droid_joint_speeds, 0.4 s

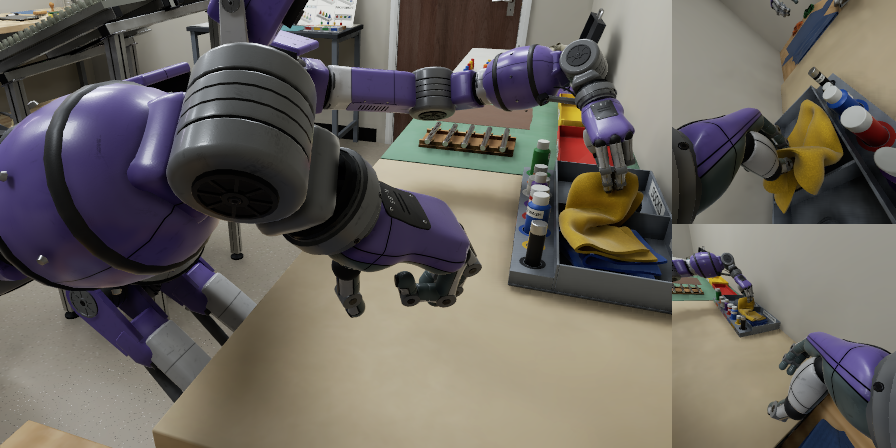R joints 142 82 -82 79 127 -88 -24, 465 -408 203, -13 33 -94, 82 57 9, 51, tips 15 14 124, 24 80 125, 6 80 125, -10 41 66. L joints 112 35 -52 58 99 -74 -70, 694 187 105, 34 -10 -93, -15 98 -16, 0, tips 16 -42 123, 23 -59 124, 5 -55 125, -10 -43 56. Torso joints 303. Base. Camera 544 -778 455, -30 84 -45, 94 33 0

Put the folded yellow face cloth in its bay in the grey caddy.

[0.00, 0.00, 0.00, 0.00, 0.00, 0.00, 0.00, 0.47, 0.000, 0.000, 0.000, 0.000, 0.000, 0.000, 0.000, 0.000, 0.000, 0.000, 0.000, 0.000, 0.10, -0.13, -0.17, 0.05, -0.25, -0.03, 0.25, 0.99, 0.000, 0.000, 0.000, 0.000, 0.000, 0.000, 0.000, 0.000, 0.000, 0.000, 0.000, 0.000, 0.000, 0.000, 0.000, 0.000]
